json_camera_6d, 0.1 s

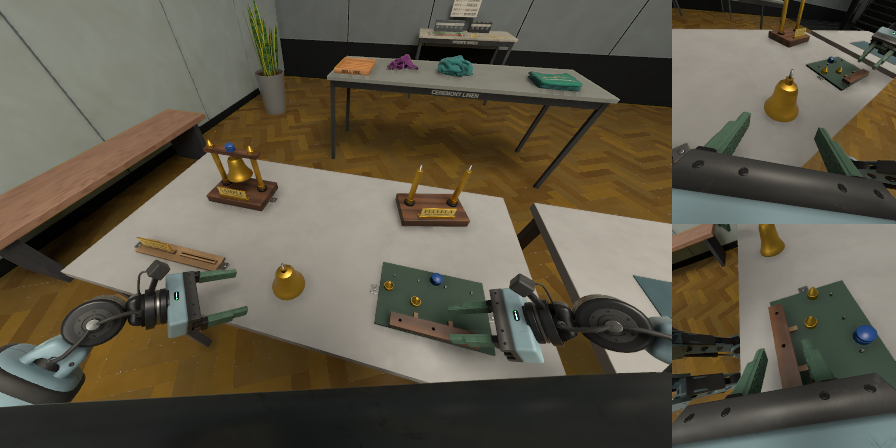R 244 203 455, -71 30 63, 30 -68 67, 48. L -221 149 493, 78 -2 63, 49 64 -58, 90. Base. Camera 1364, 0 -67 -74
{"right": {"position": [0.244, 0.203, 0.455], "rotation": [-0.635, -0.663, -0.397, 0.299, -0.684, 0.665], "gripper": 0.048}, "left": {"position": [-0.221, 0.149, 0.493], "rotation": [0.394, -0.764, -0.511, 0.492, 0.645, -0.585], "gripper": 0.090}, "base": [0.000, 0.000, 0.000]}

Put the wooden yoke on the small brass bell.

{"right": {"position": [0.241, 0.210, 0.458], "rotation": [-0.643, -0.628, -0.438, 0.257, -0.716, 0.649], "gripper": 0.048}, "left": {"position": [-0.221, 0.149, 0.494], "rotation": [0.394, -0.764, -0.511, 0.492, 0.645, -0.585], "gripper": 0.090}, "base": [0.000, 0.000, 0.000]}
